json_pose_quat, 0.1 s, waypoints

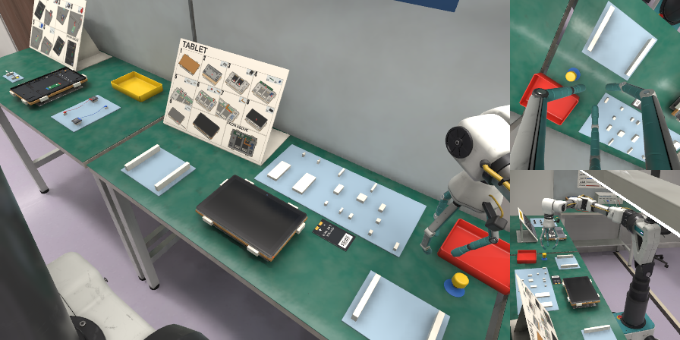R 605 -271 931, -1 1 -100, 0 100 1, 47, tips 0 -28 200, 27 16 200, -27 16 200. Camera 40 -209 1529, 59 44 -68, 60 -80 0
{"arm": {"position": [0.605, -0.271, 0.931], "rotation": [0.003, 0.001, -1.000, -0.004], "gripper": 0.047, "thumb": [0.000, -0.028, 0.200], "index": [0.027, 0.016, 0.200], "middle": [-0.027, 0.016, 0.200]}}

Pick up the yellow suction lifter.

{"arm": {"position": [0.620, -0.331, 0.897], "rotation": [0.001, 0.000, -1.000, 0.000], "gripper": 0.026, "thumb": [0.000, -0.018, 0.198], "index": [0.014, 0.008, 0.197], "middle": [-0.014, 0.008, 0.197]}}
